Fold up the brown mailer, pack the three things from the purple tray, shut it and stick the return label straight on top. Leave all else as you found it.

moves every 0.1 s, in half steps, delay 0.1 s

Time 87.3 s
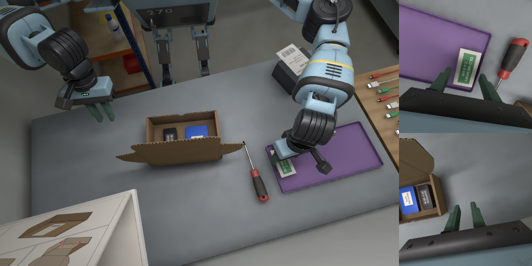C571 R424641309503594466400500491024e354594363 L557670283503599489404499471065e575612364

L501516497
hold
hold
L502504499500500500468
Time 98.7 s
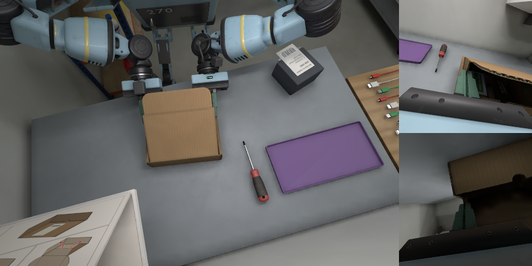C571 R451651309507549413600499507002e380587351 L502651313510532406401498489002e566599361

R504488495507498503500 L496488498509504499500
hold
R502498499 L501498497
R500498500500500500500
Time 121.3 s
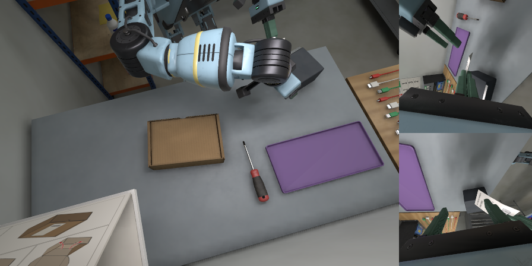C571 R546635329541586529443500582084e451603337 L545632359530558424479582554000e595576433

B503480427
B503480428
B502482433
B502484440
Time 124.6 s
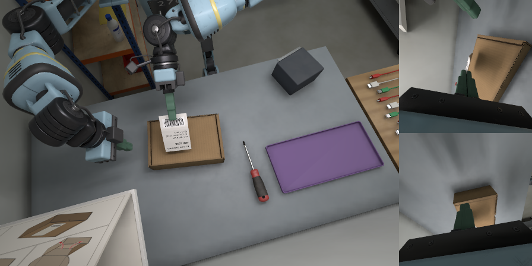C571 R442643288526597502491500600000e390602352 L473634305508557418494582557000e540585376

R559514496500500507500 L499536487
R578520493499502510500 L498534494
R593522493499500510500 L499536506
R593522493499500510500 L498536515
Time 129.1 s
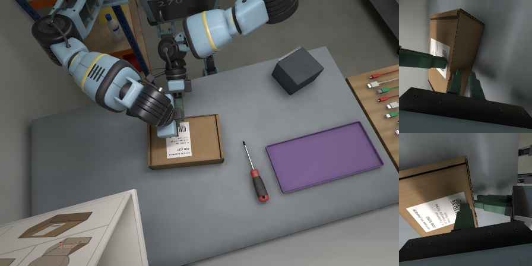C571 R473659311512598517489484598000e405607348 L475667320507564424494577564018e541599371

R498470504503500501540 L501498497
R485440495502500499540 L499486503
R468422487502500499540 L502468511503500501500
R444430479500500500540 L515444509514500500500
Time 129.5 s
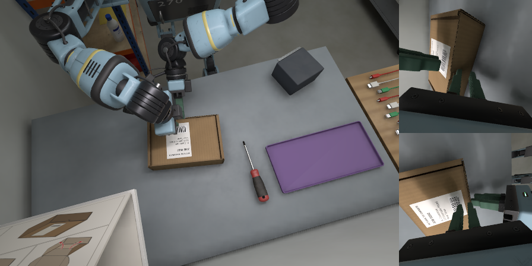C571 R471652311512598518489483598019e404604349 L475666320507564424494577564018e541599372

R422446471500500500540 L532426501527500502540e548450519
R414454465500500500532 L553428490528500503540
R412456466 L569438482521500503540
R415458467 L582452476515500502540
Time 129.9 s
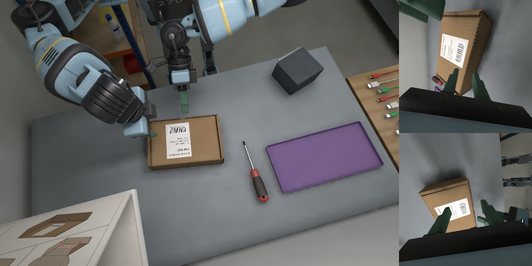C571 R456639305512597518489483598076e398598351 L482652320506575435493566575039e551590375

R419460469 L588460470512500500526
R437470476 L589464469512500500500e565490527
R459480484 L589464469512500500500e558492527
R480492491 L588464470510500501500e551498524
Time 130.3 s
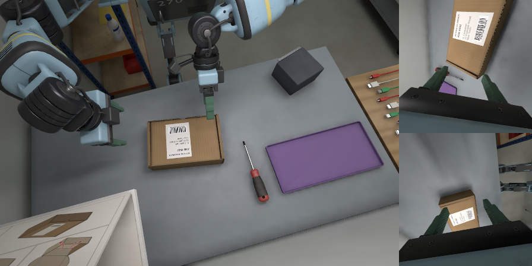C571 R439630298513597519489483598080e394596353 L501643314505582443492557582080e566587381

R494498499 L583466471510498501500e542500521
R500500500 L561474477507498500500e529500515
L539482487504500500500e517502508
L520492494e508500505
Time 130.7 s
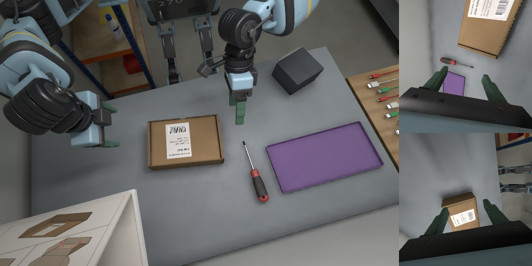C571 R436629298512598519489483598080e394595353 L518635309505586449491551586080e575587385

hold
hold
hold
hold
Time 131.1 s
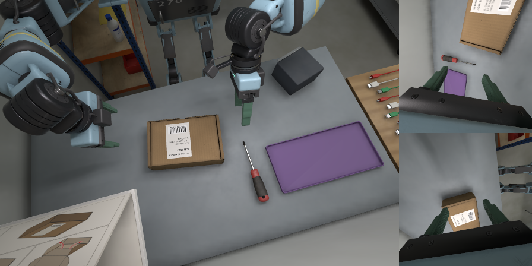C571 R436629297512598519489483598080e394595353 L520634308505587450492550586080e576587386

hold
hold
hold
hold
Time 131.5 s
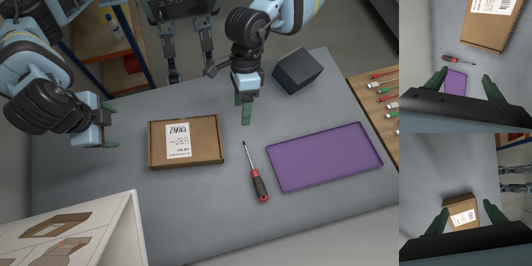C571 R436629297512598519489483598080e394595353 L520634308505587450492550586080e576587386

hold
hold
hold
hold
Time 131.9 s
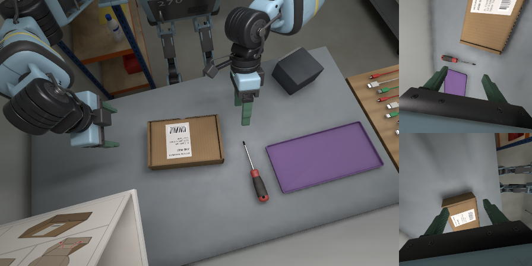C571 R436629297512598519489483598080e394595353 L520634308505587450492550586080e576587386

done
